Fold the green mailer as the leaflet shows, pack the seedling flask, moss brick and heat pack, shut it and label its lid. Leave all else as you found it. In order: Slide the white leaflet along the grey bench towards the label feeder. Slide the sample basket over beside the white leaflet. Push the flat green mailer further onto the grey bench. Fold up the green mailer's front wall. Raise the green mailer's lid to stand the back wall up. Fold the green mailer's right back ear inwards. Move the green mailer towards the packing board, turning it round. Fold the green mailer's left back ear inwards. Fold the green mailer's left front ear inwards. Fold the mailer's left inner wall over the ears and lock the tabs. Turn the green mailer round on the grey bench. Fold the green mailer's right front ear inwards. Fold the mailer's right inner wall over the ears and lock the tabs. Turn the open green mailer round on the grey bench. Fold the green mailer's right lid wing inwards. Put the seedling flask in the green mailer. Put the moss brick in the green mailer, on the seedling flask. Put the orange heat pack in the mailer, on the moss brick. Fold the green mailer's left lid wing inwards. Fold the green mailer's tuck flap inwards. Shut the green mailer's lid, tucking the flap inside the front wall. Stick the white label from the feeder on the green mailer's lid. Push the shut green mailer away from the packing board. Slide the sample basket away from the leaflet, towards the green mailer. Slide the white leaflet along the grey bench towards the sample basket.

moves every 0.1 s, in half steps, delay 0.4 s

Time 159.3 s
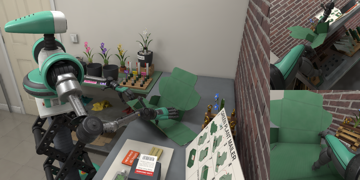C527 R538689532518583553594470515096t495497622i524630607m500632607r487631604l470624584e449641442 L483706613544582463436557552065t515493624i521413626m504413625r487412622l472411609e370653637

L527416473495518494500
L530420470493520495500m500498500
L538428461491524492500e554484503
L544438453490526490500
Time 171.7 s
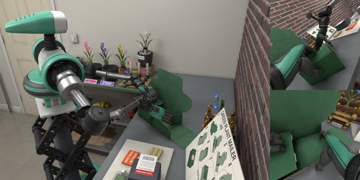C527 R529687529497586550598512485096t484499618i523630607m502632608r487631604l469626583e458628439 L520680562531580449458560568061t514492624i521416625m504416625r487415622l472414609e417642616

L503524497530500517500t500492500i500504500m500503500r500503500l500501500
L503530497531502519500t500494500i500505500m500503500r500504500l500502500
R500500500 L502530499525502515500t499495500i500506500m500503500r500504500l500503500
Rt500499500 L500524503516500510500t499495500i500506500m500503500r500503500l500503500
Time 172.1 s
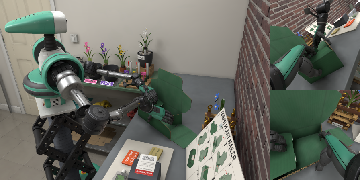C527 R529687528496586550599512488096t485499618i523629607m502632608r487631604l469626583e458626438 L521681561527585456455552573060t515492624i521418625m504416625r487420622l472420609e419639616

Rt500498499 L498518504511498507500t500495500i500505500m500503500r500503500l500503500
Rt500498499 L497516505509500505500t500494500i500505500m500504500r500503500l500503500
Rt500498499 L497514505509500505500t500493499i500505500m500504500r500504500l500504500
L496514508508500504500t500492498i500506499m500504499r500504500l500504500e506490501
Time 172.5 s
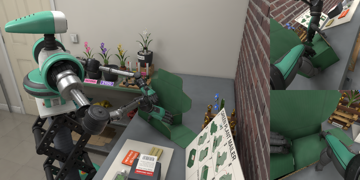C527 R529687528496586550599512488096t485498618i523629607m502632608r487631604l469626583e458626438 L520687562515596475450529582048t515484624i521422625m504420625r487424622l472422609e424633614

L495508507t500492498i500508499m500505499r500504500l500504500
L496502508t501493499i500508499r500503500
L495498507t500493499i499507499m500504500r500503500l500502500
L497496505499500498500t500493499i499507499m500503500l500503500
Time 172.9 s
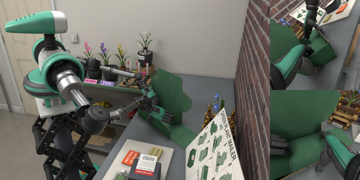C527 R529687528496586550599512488096t484495617i523629607m502632608r487631604l469626583e458626438 L520691563511598482449521583038t515478624i521427625m504424625r488428622l472426609e426632612

L497496505t501491498i499508498m500504499r500503500
L497494505497500500500t501489498i500510498m500504500r500503500l501503500
Lt501488497i500511497r500504499
Rt500499500 L498498501t501487497i500511498m500504500r500504499l500502500
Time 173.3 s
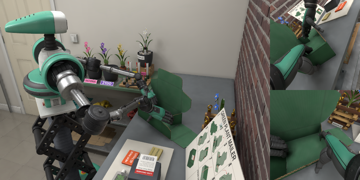C527 R529687528496586550599512488096t485494617i523629607m502632608r487631604l469626583e458626438 L519692564510598484449519584027t515472623i521432625m504429624r488432622l472430609e426631614

Rt500497500 Lt501485496i500513497m500504499r500504499l500502500
Lt501483496m500505499l500502500
Lt502481495i499514496r501504499l500502500
Rt500498499 Lt502480494i499515496m500506499l500502500
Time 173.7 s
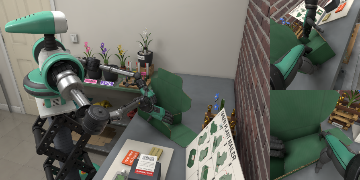C527 R529687528496586550599512488096t485494617i523629607m502632608r487631604l469626583e458626438 L518691565510598483449520583023t515471623i521433625m504433625r487434622l473433609e425631616

Rt500498499 Lt502478493i499516495m500506498
Rt500497499
Lt502476492i499516495r500504499
Lt502475491i499517494m500506497
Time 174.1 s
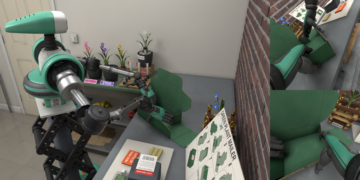C527 R529687528496586550599512488096t484491617i523629607m502632608r487631604l469626583e458626438 L518691565510598483449520583022t515471624i521434625m504434625r487435622l472436609e425631616

Rt500499500
L500498500t503473490i500518494m500507498r500505499
Lt503472489i500518494m500507498l500501500
Lt503471489i500519494m501507498l500502500
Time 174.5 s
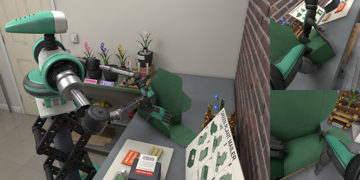C527 R529687528496586550599512488096t484488615i523629607m502632608r487631604l469626583e458626438 L518691565510598483449520584021t515471624i521435625m504435625r488436622l472437609e425631616

Lt503470488m501507498r500504499l500502500
Lt504470487i499519493m500507498r501504499l500502500
Lt504469486i498519492m500508497r501504499l500503500
Lt504468485i498519492r500504499
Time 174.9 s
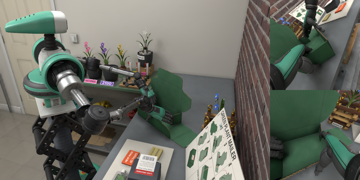C527 R529687528496586550599512488096t484488616i523629607m502632608r487631604l469626583e458626438 L518690566510598483449520583017t514469623i521437625m504437624r487438622l472437609e425631616

Lt504467484i499519492m500507497r500504499
Rt500503501 L499500498499500498500t505469485i500518493m500506498r500504499l501502500
L499498498493500495500t505470485i500518493m500507498l501503499
Rt501502501 L500498500489500493500t505468484
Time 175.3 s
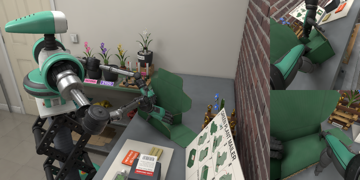C527 R529687528496586550599512488096t484487615i523629607m502632608r487631604l469626583e458626438 L518690566510598483449520583011t514466623i521440624m504440624r488440621l472440609e425631616

L500498503488500492500t505466482i498519491m501508497r500503499
L500498503488500492500t505464481
L498496501485500491500
L498496501485498491500t505463480i497519491l499501500
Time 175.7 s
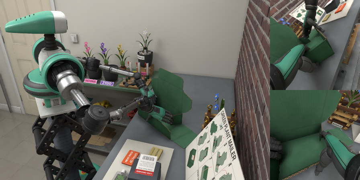C527 R529687528496586550599512488096t483488615i523629607m502632608r487631604l469625583e458626438 L518691565511598481449522583004t514463623i522444624m504443623r488443621l473441609e424632616

hold
L501494502492498494500
R497504500
Rt500499500
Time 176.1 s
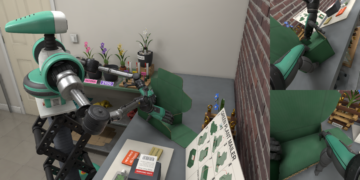C527 R529687528496586550599511488096t484488616i523630607m503632608r487631604l469625583e458626438 L518691565516595475451530582004t515464623i523445624m505445623r488445620l473442608e422635617

Rt500498499
Rt501500500
Rt500501500
Rt500502501 L500498497496498498500
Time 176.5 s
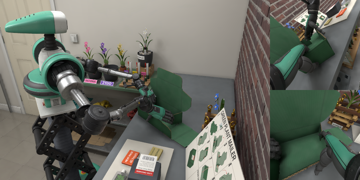C527 R529686528497586550599511488096t485489616i523630606m503633607r487631604l469625583e458626438 L518691566517595473452532581004t514464623i518445624m505445623r488445620l472441609e421636618

L500500497498498501500
R496498501491500505500 L500502497503498503500
R493490501477500506500t501502501 L502504499504498505500
R493472504467500507500t501503501 L503504497507498505500
R495454504465500505500t501504501 L502508499507498505500m500508495l500502500
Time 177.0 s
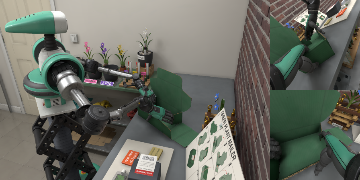C527 R529686528497586550599511488096t485488616i523630606m503633607r487631604l469625583e458626438 L518691566517595474451531582004t514464623i518445624m505445623r488445620l472441609e421635617

R494438505468494503500 L500506500505498503500
R491434508476486499500
R485448513486476496500t500501500i490505495 L497502500501500502500
R483470517496468493500 L499502498t506464480l501501500
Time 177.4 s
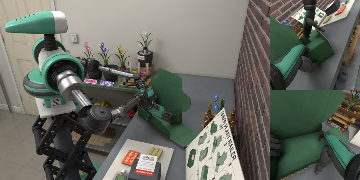C527 R528685527494592538598512486096t485490616i522630606m504633608r487631604l469625583e460628441 L518691565513597478450525583003t514463623i518445624m505444623r487444621l472441609e423633616

R482488520504462489500
R482494520507460489500m513488505
R480494519508458491500i489504495
R478494521508458491500i489502496m515490504
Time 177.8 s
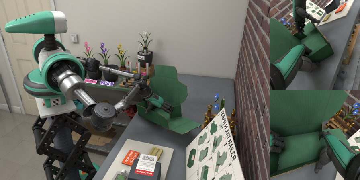C527 R526674528492598520599510493096t485493617i522629607m503633608r487631604l469625583e465627444 L518692566512597481449522583003t514463623i518445624m505445622r488444620l472443609e424633615

R481496518508458491500i492495502m509503499
R483496517508460491500i492499499m507498500
R484496518508460491500 Lt505465481i502521490m500510495r501503499l500502500
R482496520507462489500
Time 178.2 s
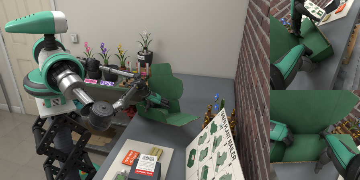C527 R523672532493598519598503519096t485492617i520635603m506624611r487631604l469625583e463623441 L518692565511597481449522583003t514464623i518446623m505445622r488445620l473444609e424633615

R483496517505462491500m507499500
R483496517505462491500 Lr500503499l500503499
R484496518505460491500
R484496518505462491500
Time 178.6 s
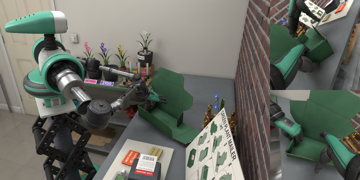C527 R519671536493597523588496547096t485492617i519633603m509622612r487631604l469625583e461619438 L518692565511598481449522583003t514462623i518444624m504444623r488444621l473443609e424632615

R484496518505462491500
R481496518505462491500
R481496518505460491500
R482496520505460491500
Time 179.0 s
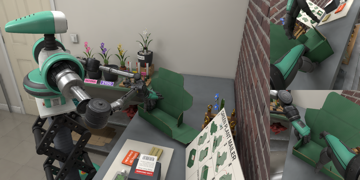C527 R515671539493597524574489566096t485492617i519633603m509622612r487631604l469625583e461618437 L518692565511598481449522583003t514462623i519444624m504444623r488444621l472444609e424632615

R482496520505460491500
R484496518505462491500
R484496518505460491500
R482496520505460491500 Lt505466482i501520490r500503499
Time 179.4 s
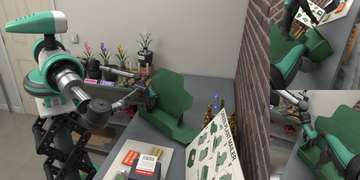C527 R512670543493596526553482583096t485492617i519633603m509622612r487631604l469625583e462619438 L518692565511598481449522583003t514462623i519444624m504444623r488444621l472444609e424632615

R482496520505460491500
R481498518505462491500
R481498518505462491500
R482496520505462491500
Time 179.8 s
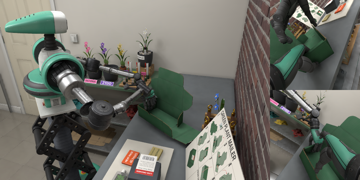C527 R508669547491596527523475594096t485492617i519633603m509622612r487631604l469625583e463623441 L518692565511598481449522583003t514462623i519444624m504444623r488444621l472444609e424632615

R487496516505470493500
R494498508502484496500
hold
hold
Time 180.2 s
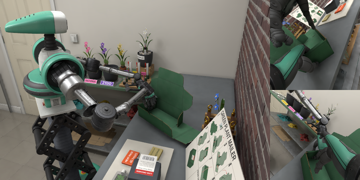C527 R504668551490595529495471595096t485492617i519633603m509622612r487631604l469625583e465629446 L518692565511598481449522583003t514462623i519444624m504444623r487444621l472444609e424632615

Rt500499500i494500499m505499500
Rt507506505i495501499m504499500
Rt534512510i498503498m502504501r500501500
Rt565532506i504507496m501517498r499502500l498500500
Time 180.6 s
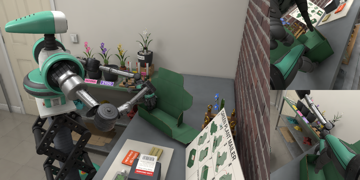C527 R502668553489595529480469593096t485492617i519633603m509622612r487631604l469625583e467631450 L518692565511598481449522583003t514462623i519444624m504444623r487444621l472444609e424632615

Rt576554487i505508494m497526492r497509497l495499501
Rt556574464i506504497m496523490r496510496l492498501 Lt504466483i500519491r501504499
Rt512578452i505502499m495511494r496510494l493500499
Rt487554465i503501500r498502499l495500499 Li498517492
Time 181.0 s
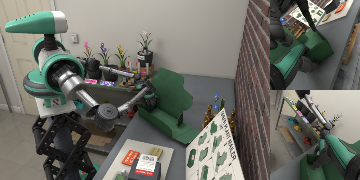C527 R502668553489595529481469593096t507500625i520635602m509626612r487631604l469625583e467631450 L518692565511598481449522583003t514462623i519444624m504444623r487444621l472444609e424632615

Rt484524487i501499502m499500501r499500500l498500499 Lt501465482i495512495
Rt488503503i500491509m500474518r500487511l499497502 Li496515494r500504498
R500500500t488491512i502484514m501417517r503442521l503472515 Lt502466482i500520491m501510494
Rt481485514i502473519m501394476r507402493l512432506 Lt501467483i499519491r500505498l501503499
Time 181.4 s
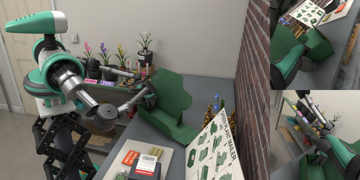C527 R502668553489595529481469593058t579574592i526642598m505651603r483642600l463622587e467631450 L518692565511598481449522583003t517463623i526445624m504445623r488445621l473445609e424632615

Rt477485511i501478514m501423445r507414450l516422472
Rt483489505m501471447r505456443l511449453 Li498517492l502503499
Rt491494502i500493503 Li496516493
R500500500t496498500m500500491l503501483
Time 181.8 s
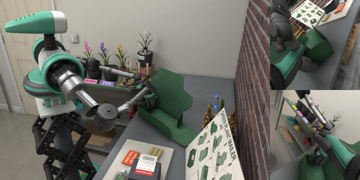C527 R502668553489595529481469593003t554593587i528630609m504593626r484604620l463603601e467631450 L518692565511598481450522584003t516462623i521444625m504444623r487445621l472444609e424632615

Rt499498500r500501495
R499516498e500500500 Li499519491r501505498
R494542499500498500500t500498500r500500498l500500499e496508501
R492562499r500500499e494516505
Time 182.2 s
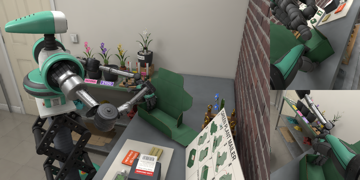C527 R502668553489595529481469593000t534580594i529611621m506540566r490537563l478536559e467631450 L518692565511598481449522584003t516462623i522444625m504444623r487445621l473444609e424632615

R493568501500498500500
R494558499500498500500
R497540500
R499526498
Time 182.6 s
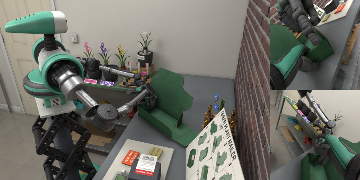C527 R501673553489595529480469593000t533578594i529610621m505540564r490537559l478537555e466632450 L518692565511598481450522584003t515462623i521444625m504444623r487445621l473444609e424632615

R500522500
R500516500 Lt500467483m501511494l502503499
hold
R500508500
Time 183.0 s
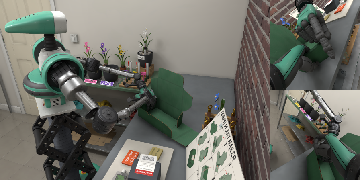C527 R500683553488595529479469593000t533578594i529610621m505540564r490538559l478537555e465636451 L518692565511598481450522584003t515462623i521444625m504444623r487445621l473444609e424632615

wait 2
R500512500m501500502 L503504500
R500516500
R500522500 L501506502
R502526499t500500501 L503508500
